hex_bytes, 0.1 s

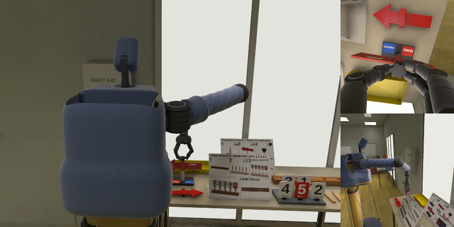R 102 835 1944, 0 100 0, -100 0 -6, 30, tips 0 -27 176, 15 25 178, -15 25 178. Base. Camera 1040, 0 25 97, 100 -1 0

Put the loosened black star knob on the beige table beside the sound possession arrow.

7FB7FB80A7FA8075AAE71800800800800800800800800800800800800
